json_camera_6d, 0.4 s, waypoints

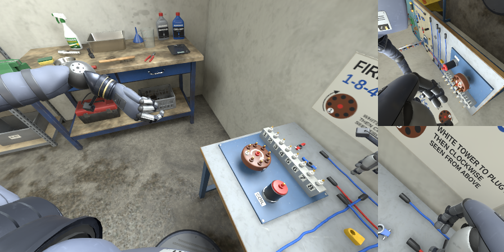R 622 158 530, -2 65 76, 89 -33 30, 29, tips 15 25 125, 23 69 125, 6 68 125, -10 41 66, -21 39 60. L -110 -56 489, 71 -6 71, -48 -78 41, 29, tips 15 -25 124, 23 -69 125, 6 -69 125, -10 -40 66, -21 -39 60. Base. Camera 640, 0 -67 -74
{"right": {"position": [0.622, 0.158, 0.530], "rotation": [-0.450, -0.683, 0.575, 0.893, -0.332, 0.304], "gripper": 0.029, "thumb": [0.015, 0.025, 0.125], "index": [0.023, 0.069, 0.125], "middle": [0.006, 0.068, 0.125], "ring": [-0.010, 0.041, 0.066], "little": [-0.021, 0.039, 0.060]}, "left": {"position": [-0.110, -0.056, 0.489], "rotation": [-0.524, 0.627, 0.576, -0.476, -0.777, 0.413], "gripper": 0.029, "thumb": [0.015, -0.025, 0.124], "index": [0.023, -0.069, 0.125], "middle": [0.006, -0.069, 0.125], "ring": [-0.010, -0.040, 0.066], "little": [-0.021, -0.039, 0.060]}, "base": [0.000, 0.000, 0.000]}

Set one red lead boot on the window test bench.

{"right": {"position": [0.634, 0.197, 0.557], "rotation": [-0.286, -0.753, 0.592, 0.958, -0.214, 0.190], "gripper": 0.029, "thumb": [0.015, 0.025, 0.125], "index": [0.023, 0.069, 0.125], "middle": [0.007, 0.069, 0.124], "ring": [-0.010, 0.040, 0.066], "little": [-0.021, 0.038, 0.061]}, "left": {"position": [-0.104, -0.015, 0.505], "rotation": [-0.461, 0.605, 0.649, -0.477, -0.786, 0.394], "gripper": 0.029, "thumb": [0.015, -0.025, 0.125], "index": [0.023, -0.069, 0.125], "middle": [0.006, -0.069, 0.124], "ring": [-0.010, -0.040, 0.066], "little": [-0.021, -0.038, 0.061]}, "base": [0.000, 0.000, 0.000]}
